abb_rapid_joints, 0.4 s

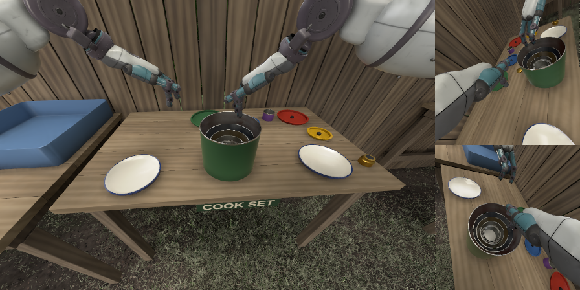R joints -31 124 85 116 99 -69 17, 668 -155 224, -9 -10 -99, 71 69 -14, 0, tips 73 128 91, 30 116 155, 6 143 153. L joints 129 57 -72 109 96 -72 4, 722 176 239, 0 1 -100, -64 76 0, 0, tips 73 -128 91, 30 -112 155, 6 -160 147. Torso joints 278. Base. Head -4 39. Camera 264 -5 438, 77 -5 -63, -7 -100 0
T_ROB_R: MoveAbsJ [-31.2,123.7,85.0,115.9,98.7,-69.0,17.1], vmax, fine, tool0;
T_ROB_R: g_MoveTo 0.0;
T_ROB_R: Set_thumb [73.2,128.2,90.9];
T_ROB_R: Set_index [29.7,116.2,154.9];
T_ROB_R: Set_middle [5.9,143.3,152.6];
T_ROB_L: MoveAbsJ [129.5,56.5,-71.9,108.8,95.8,-72.3,4.1], vmax, fine, tool0;
T_ROB_L: g_MoveTo 0.0;
T_ROB_L: Set_thumb [73.2,-128.0,91.1];
T_ROB_L: Set_index [29.8,-112.5,154.9];
T_ROB_L: Set_middle [5.7,-159.9,147.1];
Set_torso [278.2];
Set_base [0.0,0.0,0.0];
Set_head [-3.8,39.2];

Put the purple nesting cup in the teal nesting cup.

T_ROB_R: MoveAbsJ [-34.5,123.2,84.7,104.9,98.2,-68.0,8.6], vmax, fine, tool0;
T_ROB_R: Set_thumb [73.2,128.8,91.1];
T_ROB_R: Set_index [29.6,116.7,155.1];
T_ROB_R: Set_middle [6.1,143.5,152.6];
T_ROB_L: Set_thumb [72.9,-128.3,91.0];
T_ROB_L: Set_index [29.8,-112.7,154.9];
T_ROB_L: Set_middle [5.6,-160.0,147.1];
